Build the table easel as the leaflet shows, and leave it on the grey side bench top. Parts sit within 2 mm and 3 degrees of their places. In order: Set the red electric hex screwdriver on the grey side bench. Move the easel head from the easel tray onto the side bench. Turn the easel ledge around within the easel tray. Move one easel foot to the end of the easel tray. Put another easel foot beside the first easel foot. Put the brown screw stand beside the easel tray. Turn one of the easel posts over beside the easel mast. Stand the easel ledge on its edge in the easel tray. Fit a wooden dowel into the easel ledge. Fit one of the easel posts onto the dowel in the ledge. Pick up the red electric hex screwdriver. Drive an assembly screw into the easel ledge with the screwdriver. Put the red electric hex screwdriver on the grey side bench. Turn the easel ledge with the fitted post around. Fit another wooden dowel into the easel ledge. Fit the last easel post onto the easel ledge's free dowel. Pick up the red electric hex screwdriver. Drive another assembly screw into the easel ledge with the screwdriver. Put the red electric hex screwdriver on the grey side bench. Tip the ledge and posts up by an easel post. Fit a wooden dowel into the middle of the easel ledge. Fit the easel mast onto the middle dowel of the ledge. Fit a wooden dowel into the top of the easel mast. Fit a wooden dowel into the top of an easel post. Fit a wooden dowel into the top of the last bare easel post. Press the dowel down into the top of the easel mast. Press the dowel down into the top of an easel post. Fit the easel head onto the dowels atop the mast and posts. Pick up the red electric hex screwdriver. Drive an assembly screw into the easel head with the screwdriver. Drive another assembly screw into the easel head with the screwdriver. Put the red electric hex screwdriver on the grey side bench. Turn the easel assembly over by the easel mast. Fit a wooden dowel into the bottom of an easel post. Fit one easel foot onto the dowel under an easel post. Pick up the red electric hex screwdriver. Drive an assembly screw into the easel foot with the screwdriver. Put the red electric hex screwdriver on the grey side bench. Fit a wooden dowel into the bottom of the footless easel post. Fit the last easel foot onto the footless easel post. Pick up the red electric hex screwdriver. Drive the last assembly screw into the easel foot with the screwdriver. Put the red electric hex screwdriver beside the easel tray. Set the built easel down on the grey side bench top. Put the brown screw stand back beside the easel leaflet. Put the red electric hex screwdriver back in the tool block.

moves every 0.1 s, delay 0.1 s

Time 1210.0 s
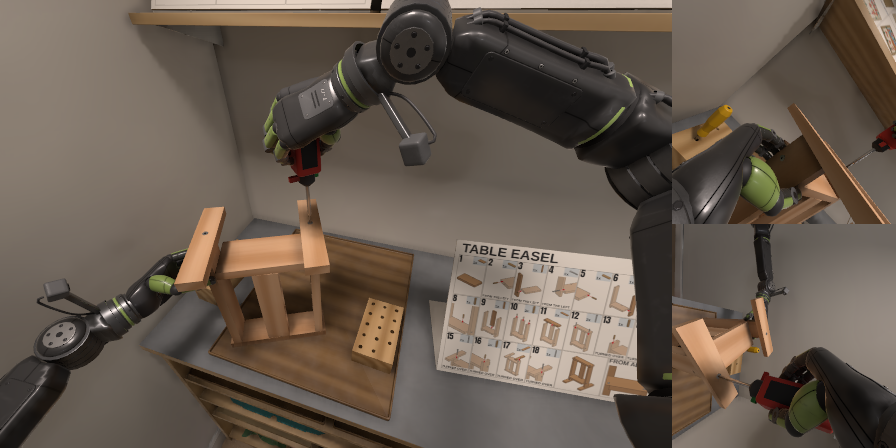C538 R486544349484572568405508470036t514518625i520568624m505570625r489571621l472569609e585530309 L439596340598500519519503402053t515486624i521418625m504418626r488418622l473423609e385608232 E487538

R504501501499497500500
R504502501500496500500
R503502501500495500500m500487497l502498500
R502502500
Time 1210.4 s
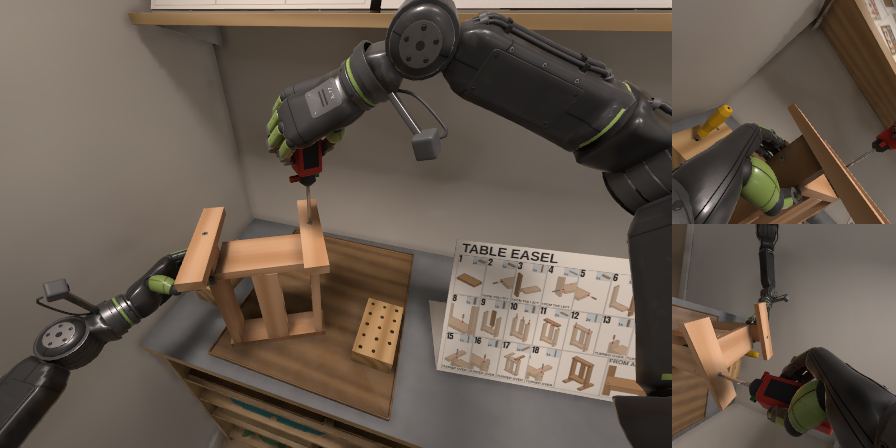C538 R486544349477571566409508459035t517520624i520570625m504570625r488570621l472568609e586533310 L439596340598500519519503402053t515486624i521418625m504418626r488418622l473423609e384608232 E487538

R501503500499501500500
hold
hold
R501499500499498500500t511558465i500473490r500491497l501498499
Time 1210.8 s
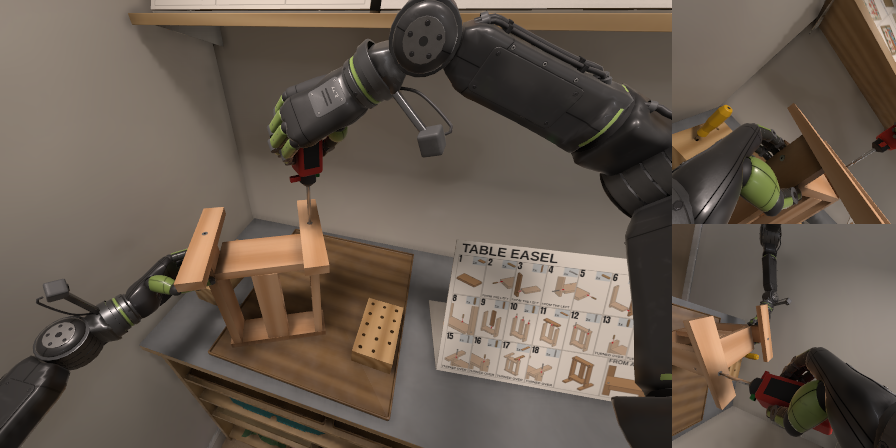C538 R487544349476571566410508458035t518520624i520570625m504570625r488570621l473568609e586533310 L439596340598500519519503402053t515486624i521418625m504418626r488418622l473423609e384608232 E487538

R502496500499494500500t511554471i500476492m500489497r500492498
R501493500499493501500t509551474i500477493r500493498
R501489499499494502500t507548477m500490497l501498500
R500483498t505546479i500477493
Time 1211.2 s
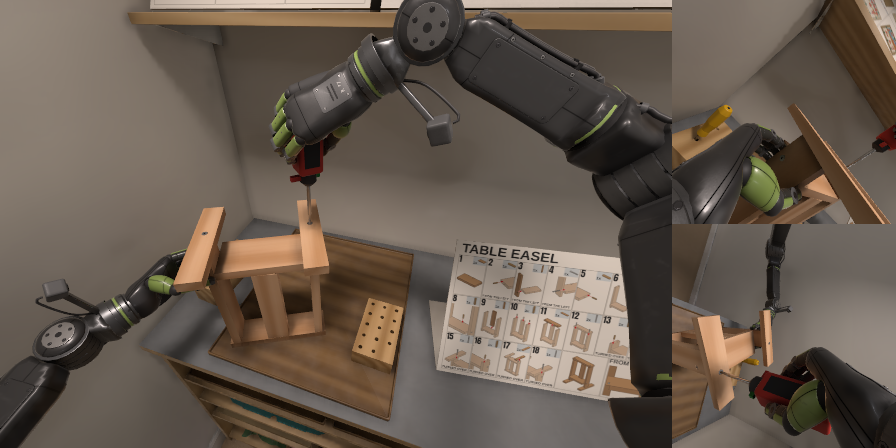C538 R487543349469573561416509447035t523522624i520573626m504571626r488569621l473567609e585535311 L439596339598500519519503402053t515486624i521419625m504418626r488418622l473423609e384608231 E487538

R499479497500500502500t503544480l501499500
R500480496t501542482l501500500
R501490498t494538484i501472492l499502500
R501495500500501501500t492537484l498501500
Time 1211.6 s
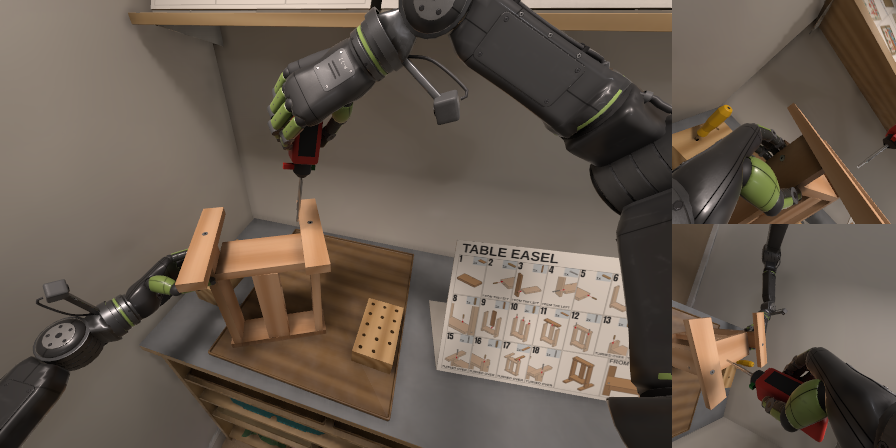C538 R487537349468572561416508447032t530526623i518576626m504571626r488566621l474567609e583532311 L439596339598500520520503402053t515486624i521418625m504418626r488418622l473423609e384608231 E487538

Rt491537484i502472492
Rt490537484 L500499499
hold
Rt490537483i501473492l500501500
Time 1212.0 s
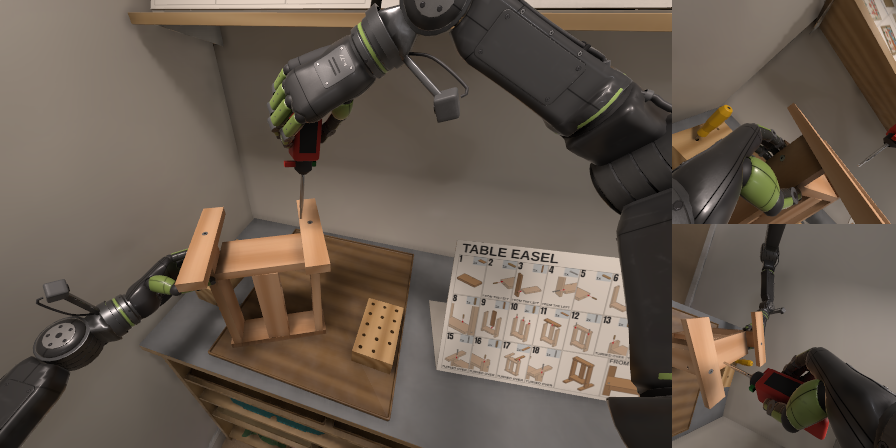C538 R487537350468572561415507448034t525525624i520575626m504572626r488568621l472567609e583532311 L439596339598500520520503402053t515486624i521418625m504418626r488418622l473423609e384608231 E487538

hold
R502498498t492538484i500474493m501488496r501494498
R511498498498504503500i500476493r501494498l500499500e511501495
R521497499496508506500t494539483e522504490
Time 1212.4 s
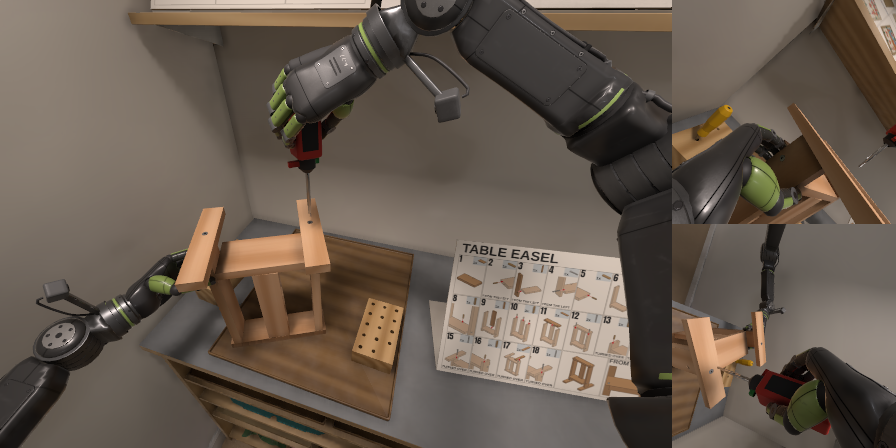C538 R489537349469572561414505450035t519523624i521574626m504572626r488570621l472568609e586533310 L439596339598500520520503402053t515486624i521419625m504418626r488418622l473423609e385608231 E487538

R530496499494511509500e528509487
R535496500492512511500e531511484
R536496500492513511500t495540483i499478494r500494498l501497500
R534497500493513510500
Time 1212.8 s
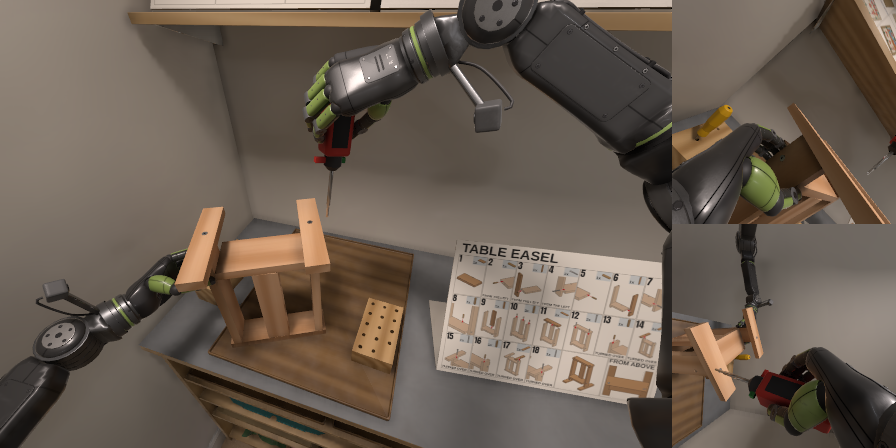C538 R503536350468574559407487467035t518522624i521573625m505572626r488571621l472569609e599537303 L439596339598500520520503402053t515486624i521418625m504418626r488418622l473423609e384608231 E487538

R530499501493513510500
R527501503492513510500l502497500
R522504505492513510500t495540483
R517506506493514510500r501494499
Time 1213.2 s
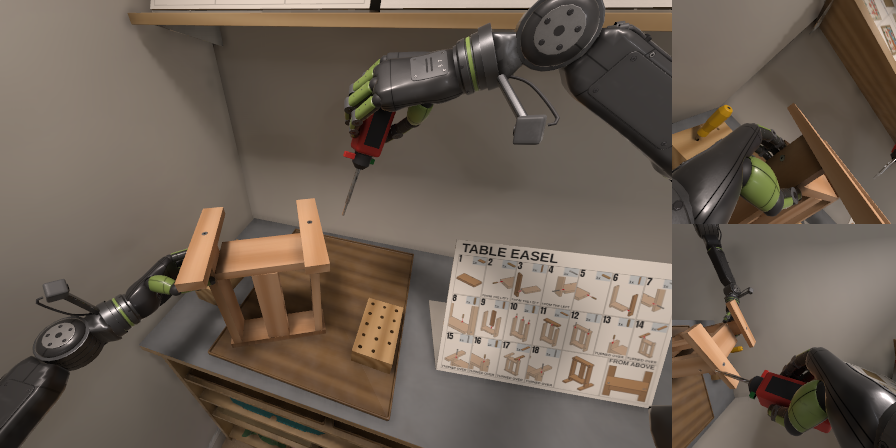C538 R514537352468576557406470488035t517522624i520573625m504572626r488571621l472570609e609542295 L439596339598500520520503402053t515486624i521418625m504418626r488418622l473423609e384608232 E487538

R513508507493514510500l502497499
R510510507492513511500
R508511508492513511500
R508511509493514510500t497540484i500480495l501498500
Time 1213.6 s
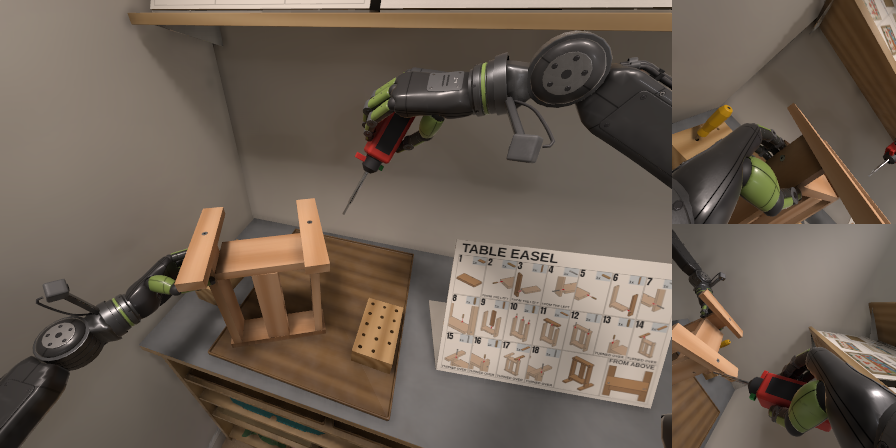C538 R519542356467578554412454512036t515521624i520572625m504572626r488572621l473570609e613546290 L439596340598500520520503402053t515486624i521418625m504418626r488418622l473423609e384608232 E487538

R508511508493514510500
R508511508493513511500
R508512508493513511500
R508512508492513510500e504501494
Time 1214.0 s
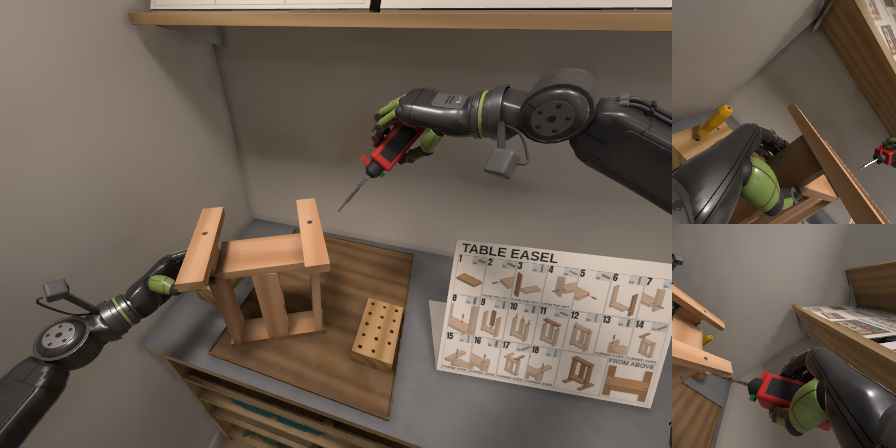C538 R523548360466578552425444535036t514521624i521572625m505572626r488572621l473571609e616549286 L439596340598500520520503402053t515486624i521418625m504418626r488418622l473423609e384608232 E487538

R508511508492513510500
R507511508493514510500
R506514509493514510500
R505516511492514511500 Lt505448480i500530493r500507499
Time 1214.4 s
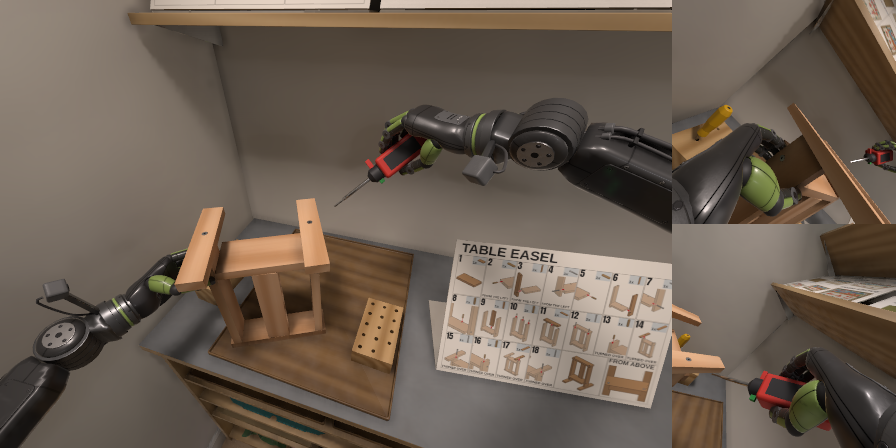C538 R526554365464579550444439556036t514521624i521571625m505572626r488572621l473571609e618550285 L439596340598500520520503402053t515486624i521418625m504418626r488418622l473423609e384608232 E487538

R503519512492513511500
R501522514493513510500
R497527516493513510500
R494532518493513510500
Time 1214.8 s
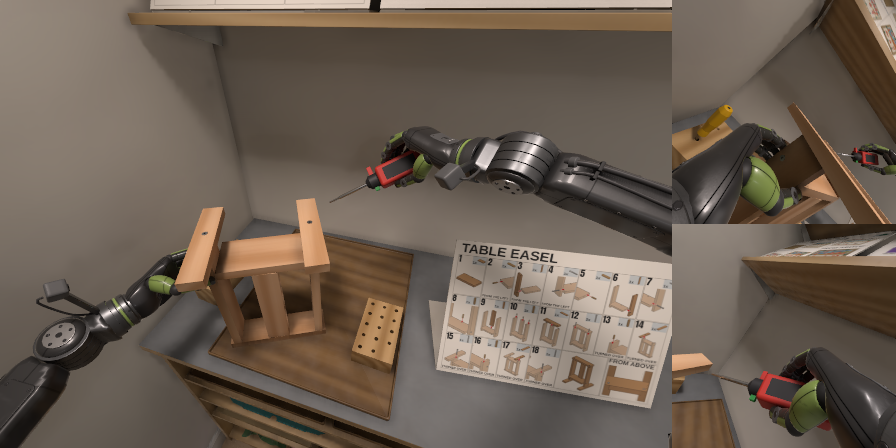C538 R526565372461578548467439572036t514521624i521571625m505572626r488572621l473571609e616554288 L439596340598500520520503402053t515486624i522418625m504418626r488418622l473423609e384608232 E487538

R491536520493513510500
R490538522493513510500t500541484i500482495
R490539523493513510500e480520521
R490539522493514510500e477522521
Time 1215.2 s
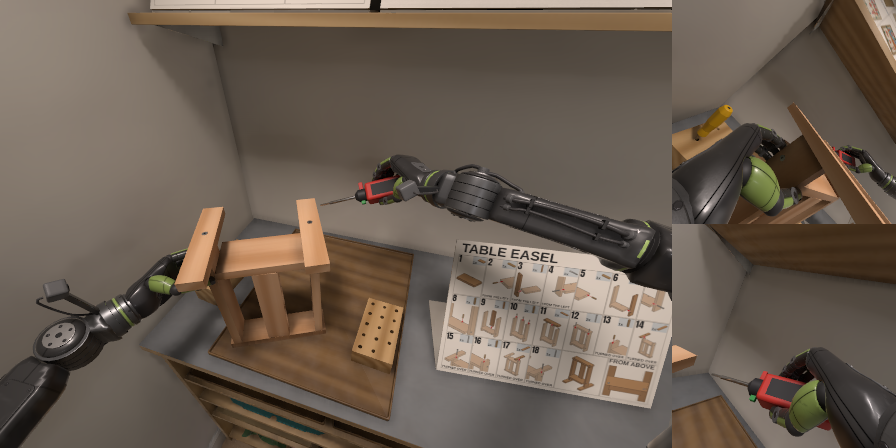C538 R522582382458577547491445583036t514521624i521571625m505572626r488572621l473571609e609563296 L439596339598500520520503402053t515486624i522418625m504418626r488418622l473423609e384608231 E487538

R490540522493514510500e475524520
R490539522493513510500e474525518
R490538522493513509500e474523516
R490539522493513509500e471525515
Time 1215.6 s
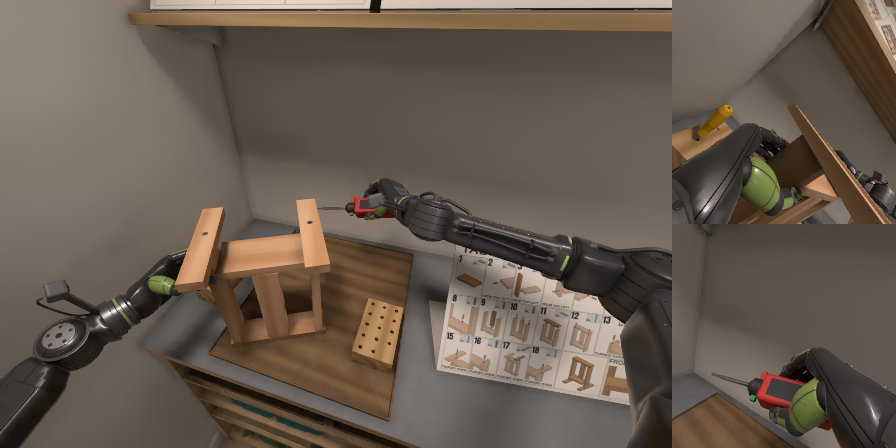C538 R518601393456576547516455588036t514521624i521571625m505572626r488572621l473572609e598574304 L439596339598500520520503402053t515486624i522418625m504418626r488418622l473423609e384608231 E487538

R489540521493513509500e469526513
R489540519494512509500t501541484m500488496e468525511
R489538515495509507500e471522508
R490536510497507505500e474520505
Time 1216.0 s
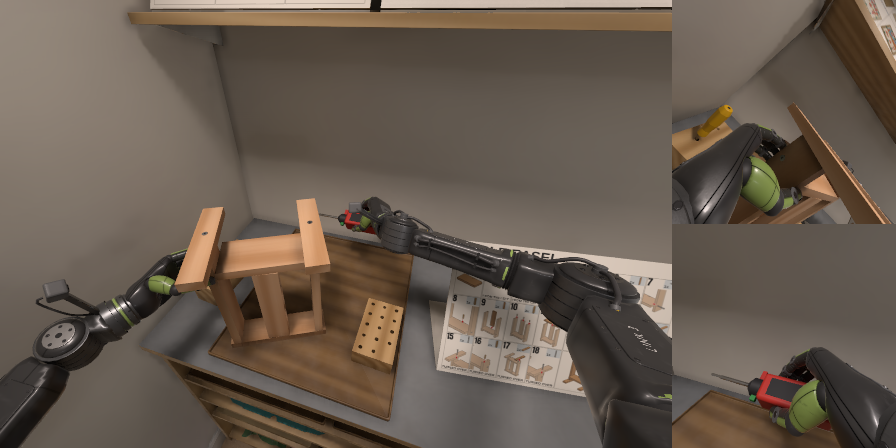C538 R513619401454575547536467587036t514521624i521571625m504572626r488572621l473572609e586584308 L439596339598500520520503402053t516487624i522419625m504418626r488418622l473423609e384608231 E487538

R490533506498505504500e476519503
R490531503499503502500e478517501
R490530502499502501500e478516501
R490530501499502501500e478516500
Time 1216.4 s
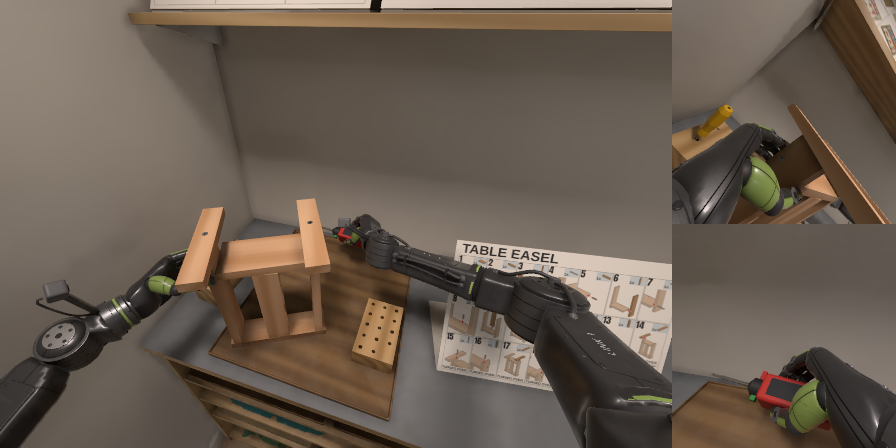C538 R508634404454575548542471586036t514521624i521571625m504572626r488572621l473572609e576592309 L439596339598500520520503402053t516486624i522418625m504418626r488418622l473423609e384608231 E487538

R492524501499502501500t502541484e481513499
R494517500e485509499
R497510500500501501500e489505501
R499505499
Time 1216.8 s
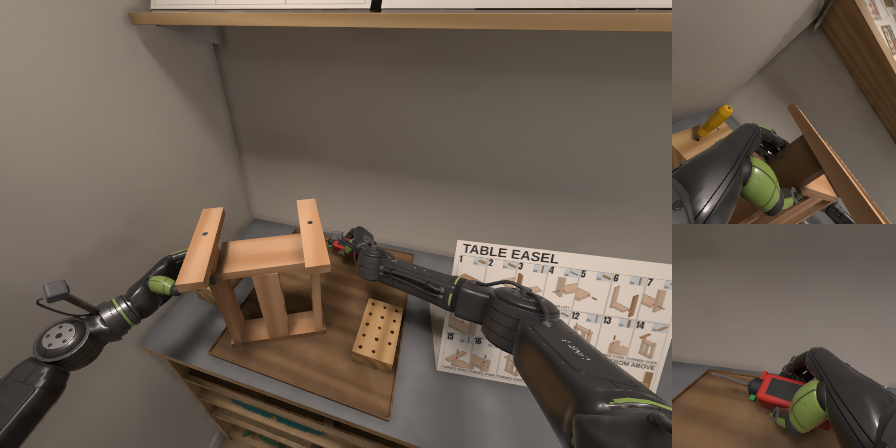C538 R505644405453574548545473585036t514521624i521571625m504572626r488572621l473571609e570597308 L439596339598500520520503402053t516486624i522418625m504418626r488418622l473423609e385608231 E487538

R500500499
hold
hold
R501498499
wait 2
R500502500498504503500t503541484m500488495r500494499
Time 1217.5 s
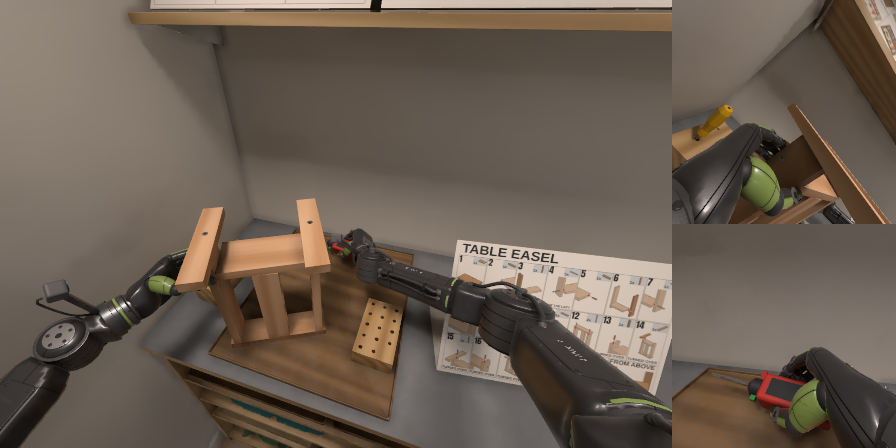C538 R505644405453574548545473585036t514521624i521571625m504572626r488572621l473571609e570597308 L439596339598500520520503402053t515486624i522418625m504418626r488418622l473423609e384608231 E487538

R499507502496508506500
R498509502495508507500
R499507502496508506500
R500505501497506504500
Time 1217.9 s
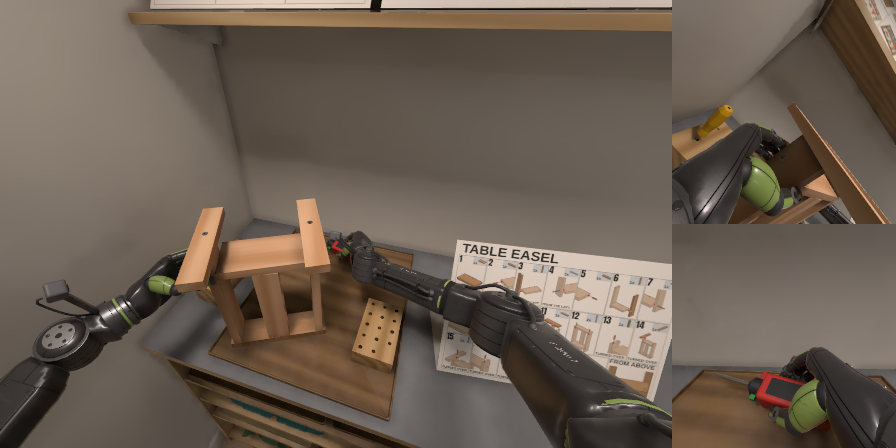C538 R504648406452573549555482581036t515521624i521572625m504572626r488572621l473571609e564599308 L439596339598500520520503402053t516487624i522418625m504418626r488418622l473423609e384608231 E487538

R500502500498504503500
hold
hold
R501498498
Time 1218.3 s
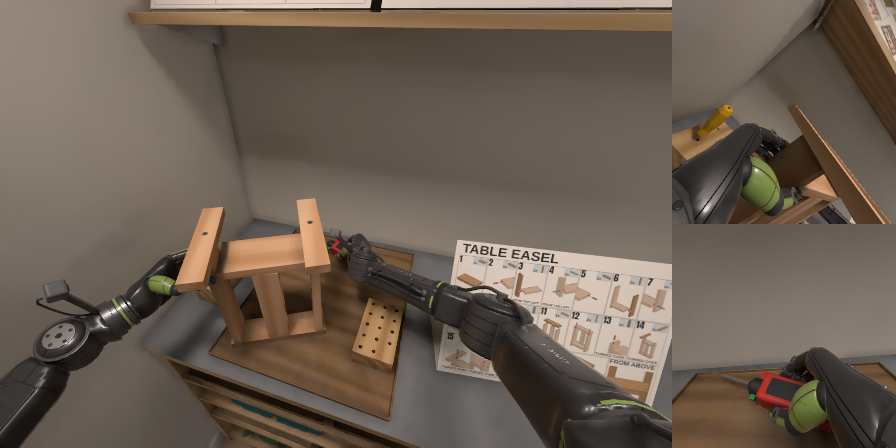C538 R504649407452572549560486579036t515521624i521572625m504572626r488572621l473571609e563600308 L439596339598500520520503402053t515486624i522418625m504418626r488418622l473423609e384608231 E487538

hold
R501499499
R500500499
R500501499
R501502499
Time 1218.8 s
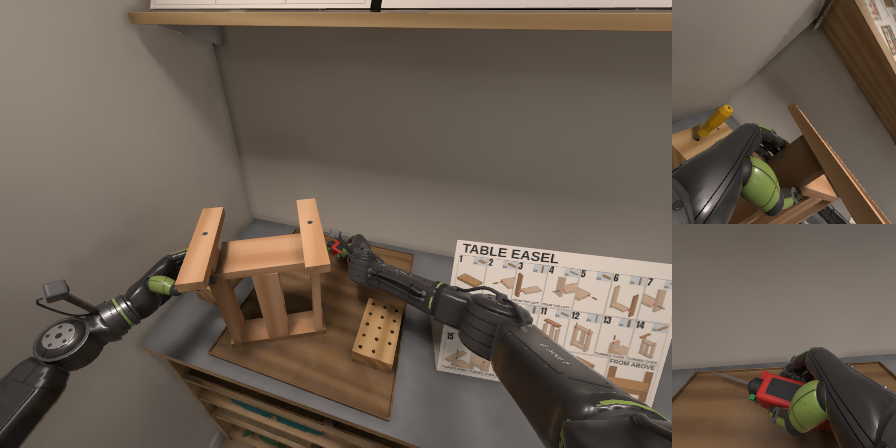C538 R504650407452572549560486579036t515521624i521572625m504572626r488572621l473571609e562600308 L439596339598500520520503402053t515486624i522418626m504418626r488418622l473423609e384608231 E487538

R501502499
R501503498
R501503498
R501497498
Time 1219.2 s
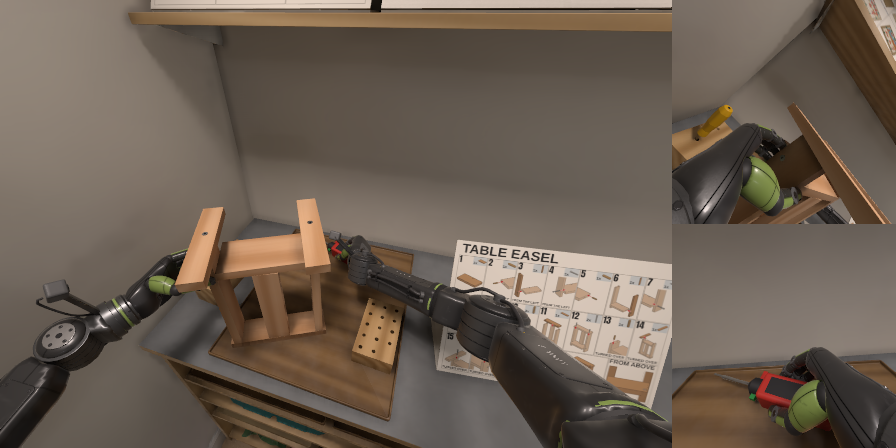C538 R504651407452572549560486579036t517522624i521572626m504572626r488572621l473571609e562601308 L439596339598500520520503402053t515486624i522418625m504418626r488418622l473423609e385608231 E487538

hold
hold
R500498499
hold
hold
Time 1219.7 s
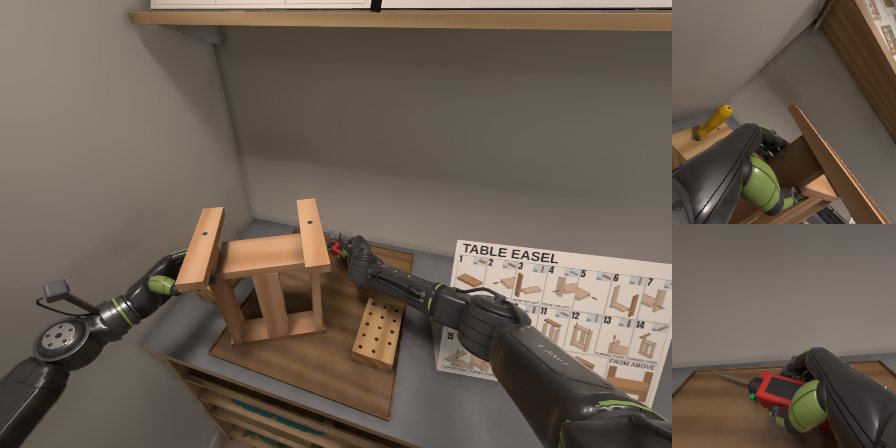C538 R504651407452573549560486579036t516522624i521572626m504572626r488572621l473571609e562600308 L439596339598500520520503402053t515486624i522418625m504418626r488418622l473423609e384608231 E487538

R500498499t499523494i500489498m500493498r500497499l500498500
Rt500502500i500499500m500499500r500499500l500499500
Rt500498500i500502500m500502500r500502500l500502500
Rt500497500i500504500m500504500r500504500l500505500
R500499499t500492499i500509499m500509499r500510500l499510500
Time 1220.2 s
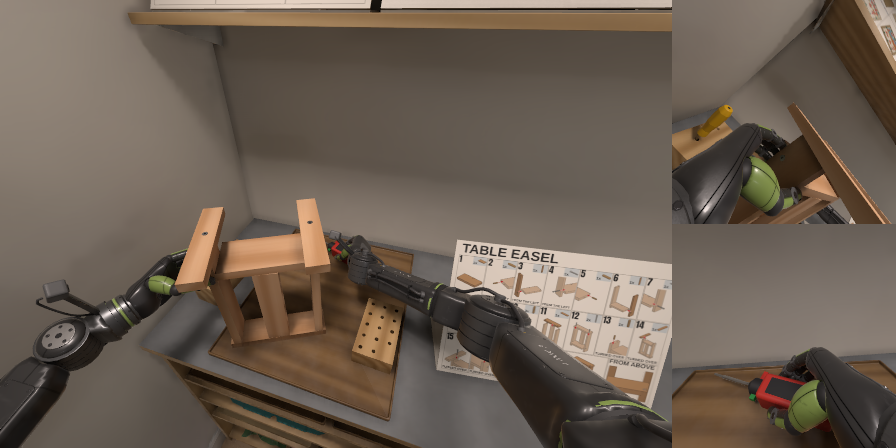C538 R504651407452572549560486579041t516519624i521576626m504575626r488574621l473573609e562600308 L439596339598500520520503402053t515486624i522418625m504418626r488418622l473423609e384608231 E487538

Rt499486500i500516499m500514499r500514500l500515500
Rt499490500m500510499r500510500
Ri500504500m500504500
Ri500497500l500502500
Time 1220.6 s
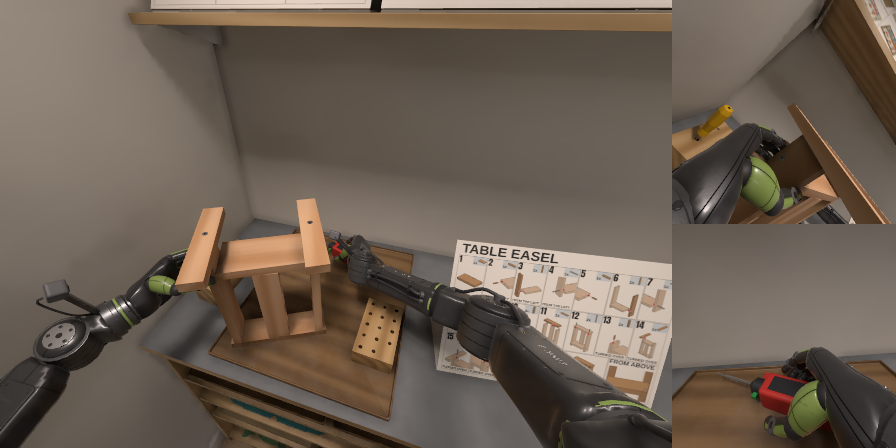C538 R504651407452572549560486579066t515507624i521589625m504587625r488587621l473588609e562600308 L439596339598500520520503402053t515486624i522418625m504418626r488418622l473423609e385608231 E487538

hold
Rt500501500
hold
Rl500501500
hold
Rl499501499
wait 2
Rl499502499
R499499499l500502499
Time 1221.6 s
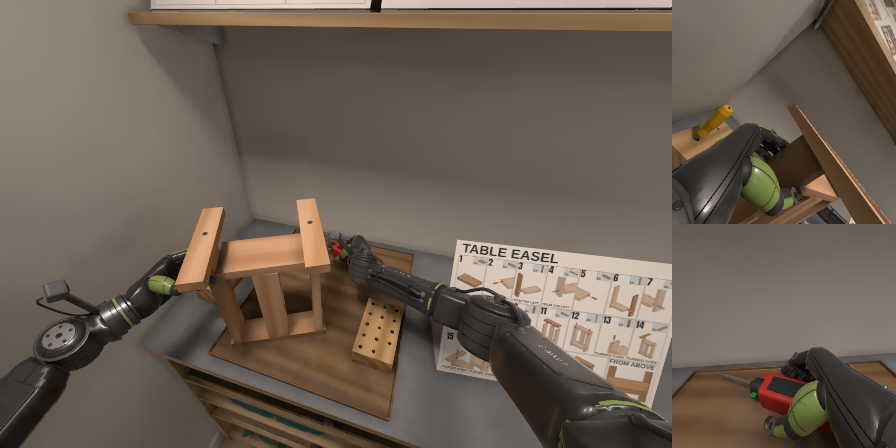C538 R504651407452572549560486579064t515507624i521587625m504587625r488587621l472588610e562600308 L439596339598500520520503402053t515486624i522418625m504418626r488418622l473423609e384608231 E487538

Rl499503498
hold
Rl499504498
R500497498l499505498
R500489498l499506497
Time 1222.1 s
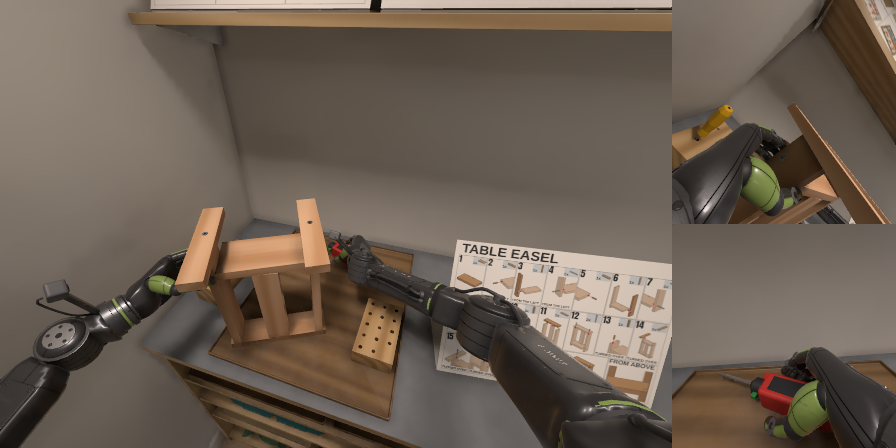C538 R504651407452572549560486579064t515507624i521587625m504587625r488587621l473588609e562600308 L439596339598500520520503402053t515486624i522418625m504418626r488418622l473423609e384608231 E487538

R501479499
R502469500501500500500l499504498 Li498531492r501507500
R504465499501499499500t500496500i500504500m500504500r500504500l500503499
R508468496504496495500e519487503
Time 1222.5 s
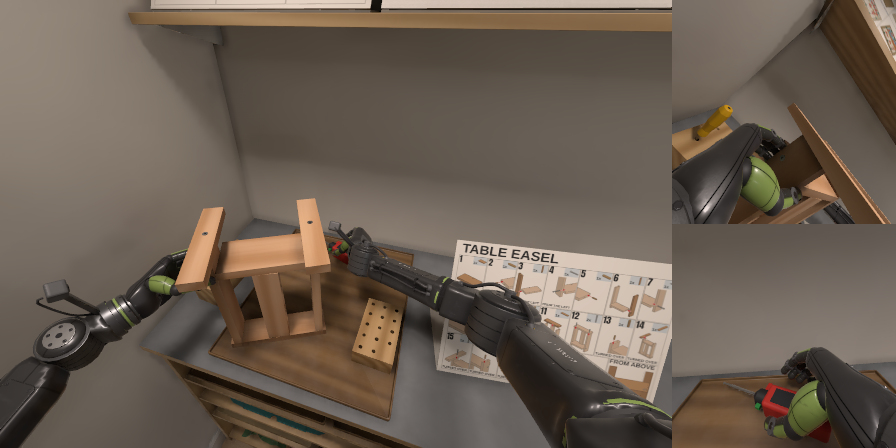C538 R504639407452572549559485579066t515507624i521588625m504588625r488588621l472590609e567597309 L439596339598500520520503402053t515486624i520418625m504418626r488418622l473423609e385608231 E487538

R513474494508493490500l500502499e524488500
R517480491510491488500
R517482490511490487500
R516483489511491487500
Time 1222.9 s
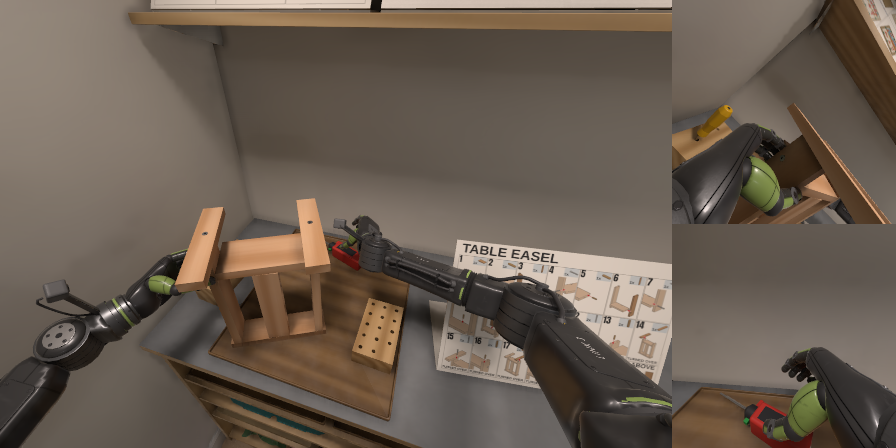C538 R511630404458573554545465582072t515504624i521590625m504591625r488590621l473589609e578593308 L439596339598500520520503402053t515486624i520418625m504418626r488418622l473423609e384608231 E487538

R515483489511492487500
R515482488511492487500
R514483486511492487500
R511486485511492487500e520491493
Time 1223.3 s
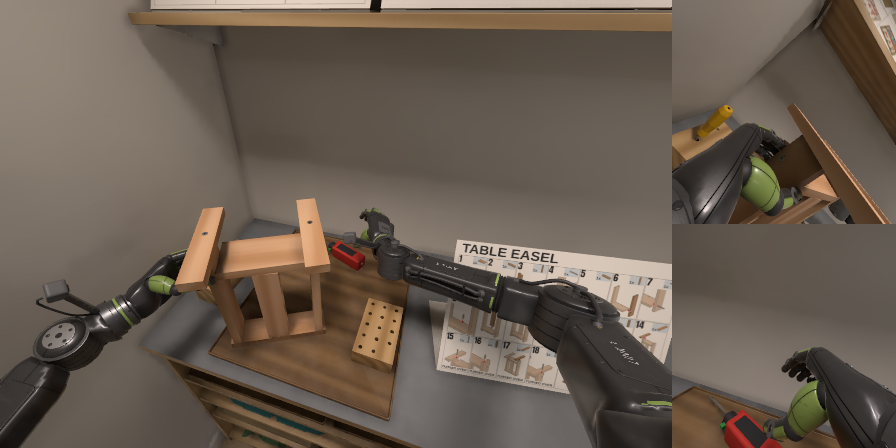C538 R518622399466571562526444579072t515504624i521591625m504591625r487590621l473589609e589590304 L439596339598500520520503402053t515486624i520418625m504418626r488418622l473423609e384608231 E487538

R508489484510492486500
R504494483509493485500
R501499481509493485500
R499501479509493485500
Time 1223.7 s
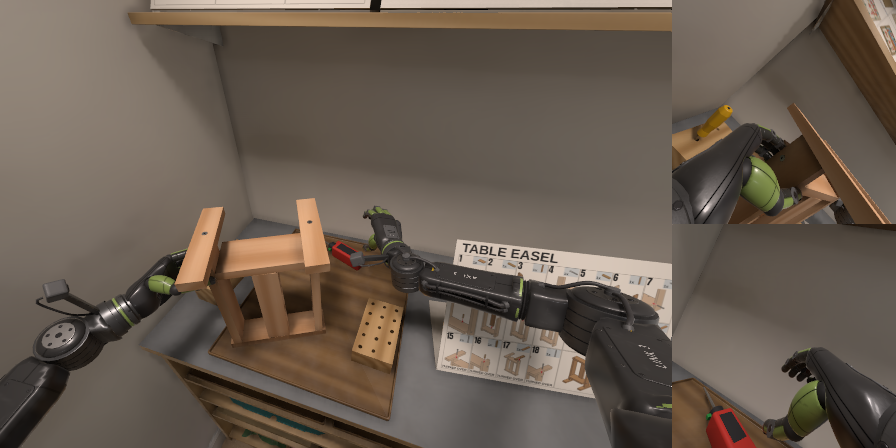C538 R520620392475568569503429571072t515504624i521591625m504591625r488590621l473589609e595588301 L439596339598500520520503402053t515486624i520418625m504418626r488418622l473423609e384608231 E487538

R499502479508494484500
R499503479508494484500
R499503479508494484500e507496496
R498504478508493484500
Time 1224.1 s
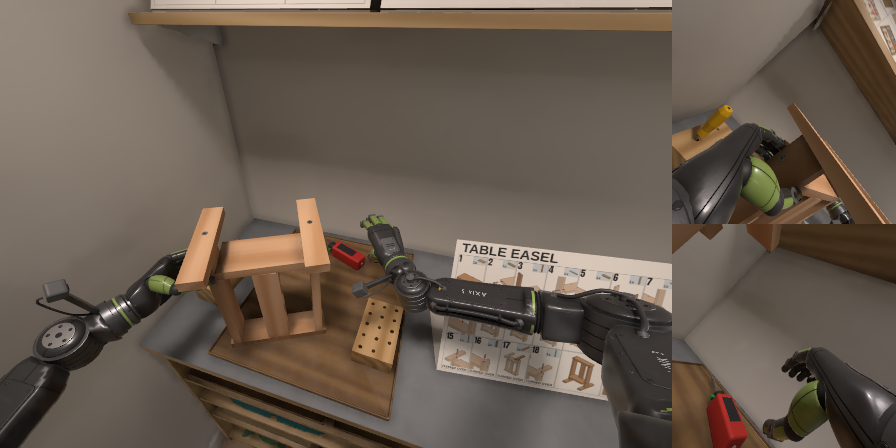C538 R520621383484564575479424561072t515504624i521591625m504591625r487590621l473589609e599587298 L439596340598500520520503402053t515486624i520418625m504418626r488418622l473423609e384608232 E487538

R498502479509493484500
R498502477509493485500
R498500476509494485500
R497499474510494485500
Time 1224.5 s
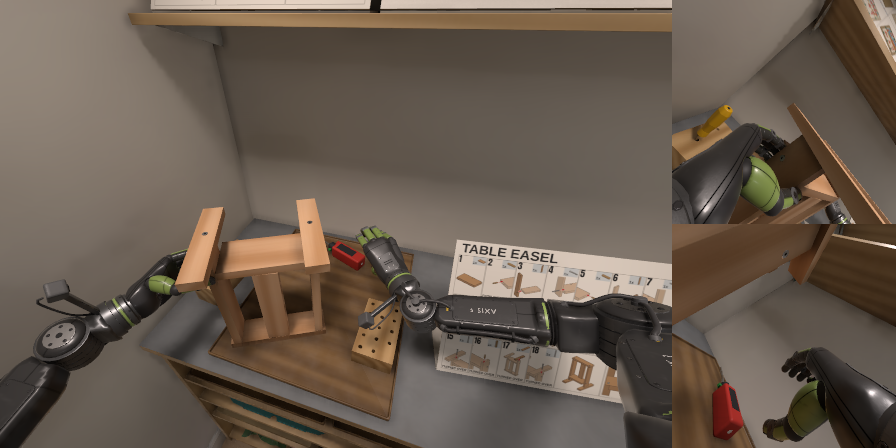C538 R519622374491556582455424547072t515504624i521591625m504591625r487590621l473589609e602587295 L439596340598500520520503402053t515486624i520418625m504418626r488418622l473423609e384608232 E487538

R496497474511493486500
R496497473511493486500e506496496
R496496472511494486500
R496495473511494487500
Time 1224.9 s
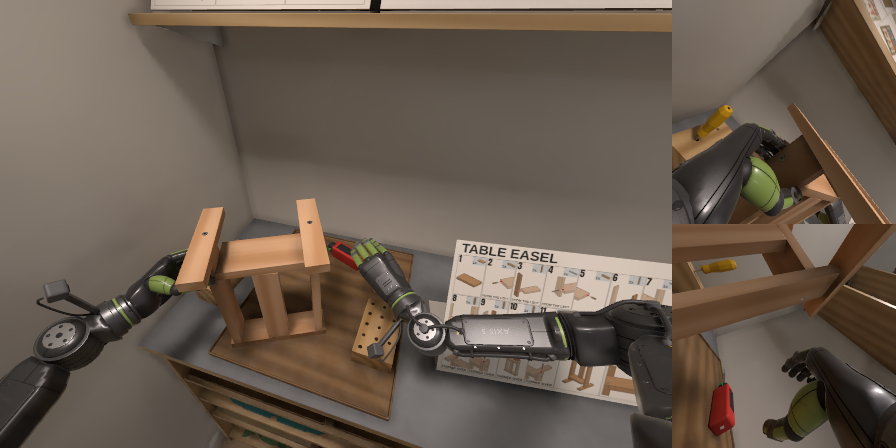C538 R517620362494543590435430529072t515504624i521591625m504591625r487590621l473589609e605586293 L439596340598500520520503402053t515486624i520418625m504418626r488418622l473423609e384608232 E487538

R497497472511493486500
R495498469511493486500
R494501466509493488500
R491508459505491491500e503502495
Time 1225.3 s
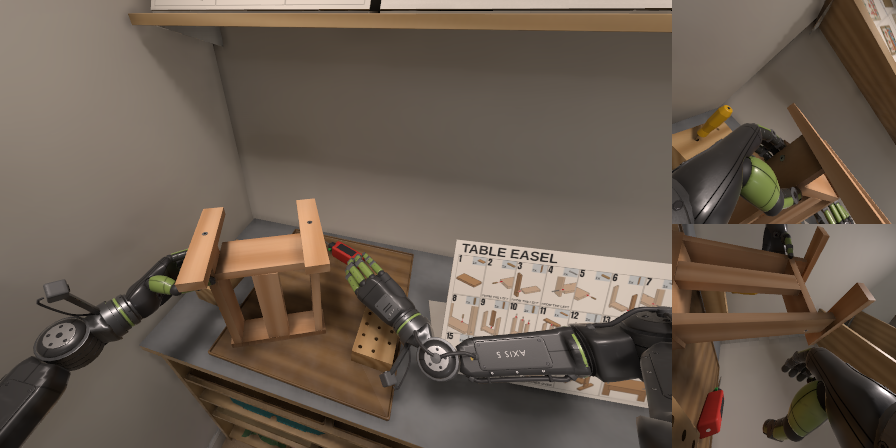C538 R515620349492530595419442512072t515504624i521591625m504591625r487590621l473589609e608586290 L439596340598500520520503402053t515486624i520418625m504418626r488418622l473423609e384608232 E487538

R487516453502490493500e500506496
R484518452500491495500e497511496
R480517453500491495500e493515498
R473511466505494493500e484520505
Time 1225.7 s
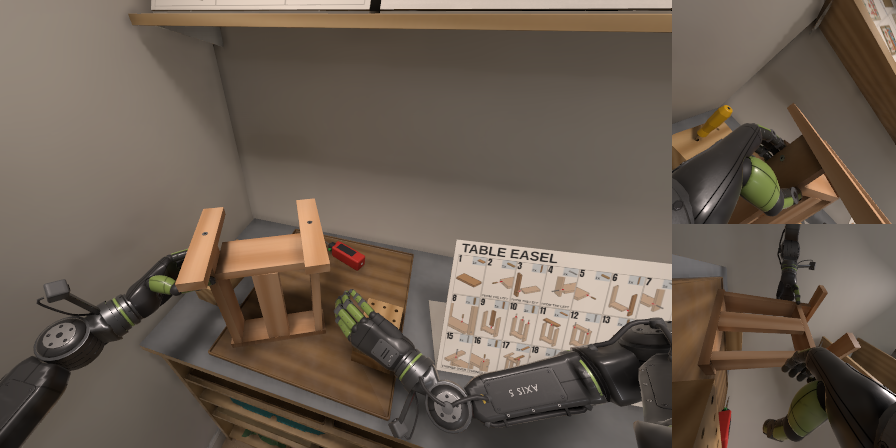C538 R507627329481530594414450499072t515504624i521591625m504591625r487590621l473589609e607590288 L439596340598500520520503402053t515486624i520418625m504418626r488418622l473423609e384608232 E487538

R468505482511497490500e474523511
R464501493513499488500e469522514
R464499497514500487500e466521514
R464497496515500488500e466518514
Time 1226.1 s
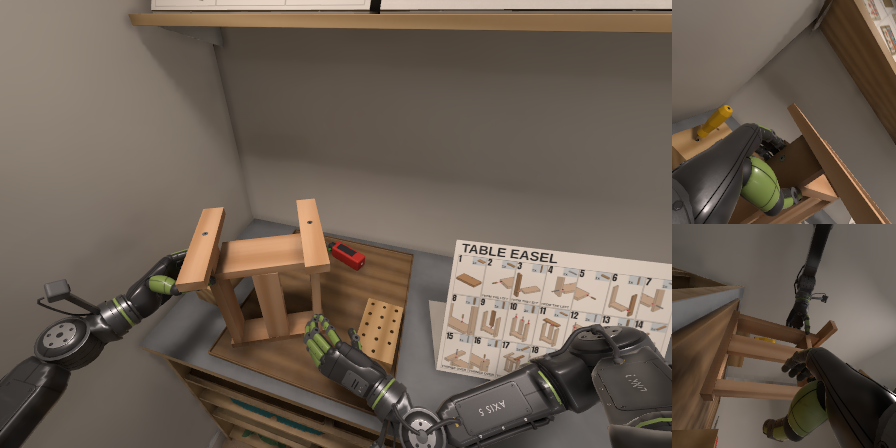C538 R493628325483515597406467489072t515504624i521591625m504591625r488590621l473589609e594600294 L439596340598500520520503402053t515486624i520419625m504418626r488418622l473423609e385608232 E487538

R464494495515499488500e465515513
R463492493515499488500e464513512 L501499499
R463490493514499488500e463511511
R465490497513499489500e466506511
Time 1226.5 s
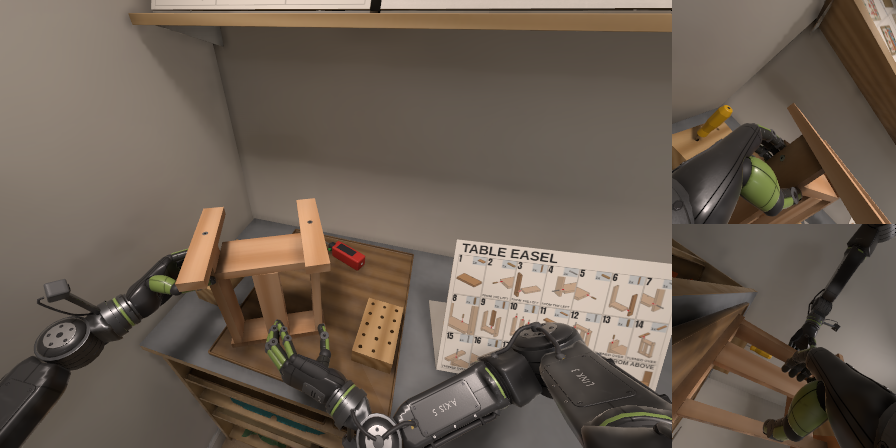C538 R476624322484496599402488483072t515504624i521591625m504591625r488590621l473589609e578606299 L439596340598500520520503402053t515486624i520418625m504418626r488418622l473423609e385608232 E487538

R469490504512499491500
R478491511508499494500
R489494515
R496496513
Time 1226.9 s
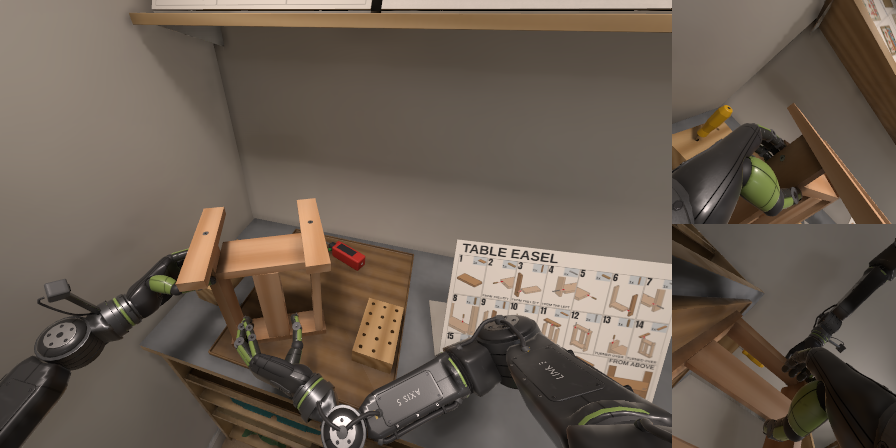C538 R466621327482486597402499482072t515504624i521591625m504591625r487590621l473589609e570605303 L439596340598500520520503402053t515486624i520418625m504418626r488418622l473423609e385608232 E487538

R500498507500500500500
R501498503
hold
Lt503448480i500530493r500508499
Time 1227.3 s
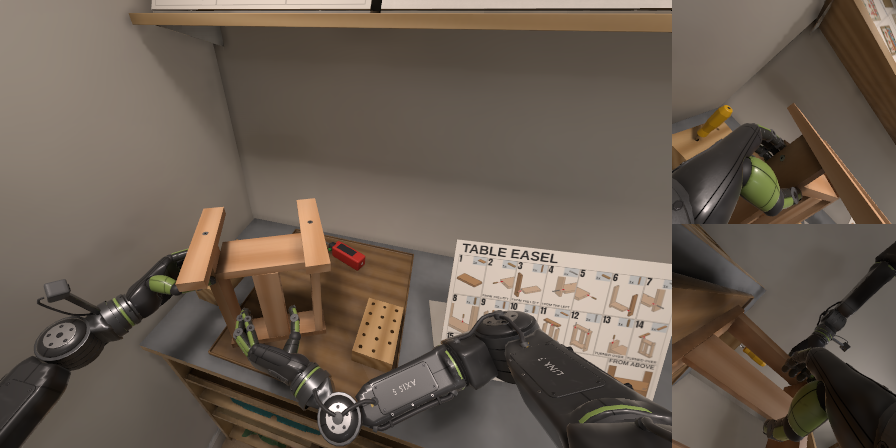C538 R466620329482486597402499482072t515504624i521591625m504591625r487590621l473589609e569605303 L439596340598500520520503402053t515486624i521418625m504418626r488418622l473423609e385608232 E487538

R501499499
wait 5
R502499500
hold
R501499499
hold
R501499500
R501498507
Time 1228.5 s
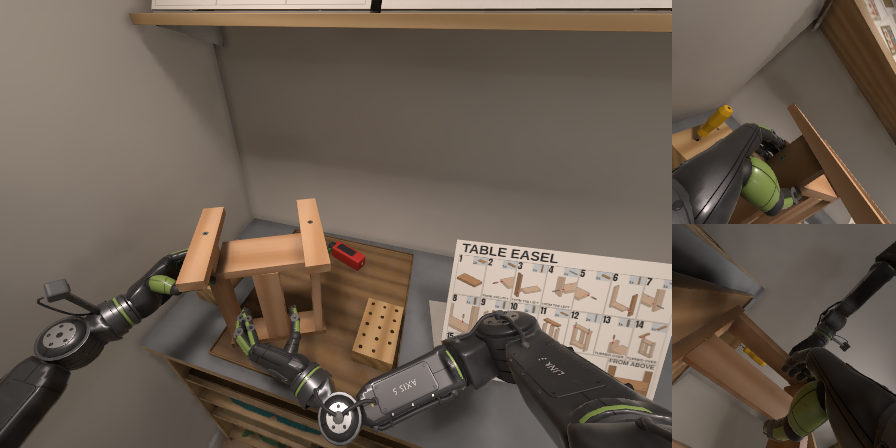C538 R466620329482486597402499482072t515504624i521591625m504591625r487590621l473589609e570605303 L439596340598500520520503402053t515486624i521418625m504418626r488418622l473423609e385608232 E487538

R500496515500501500500
R498495519e497492507
R497495520500501501500e496492507
R497496521e497492506
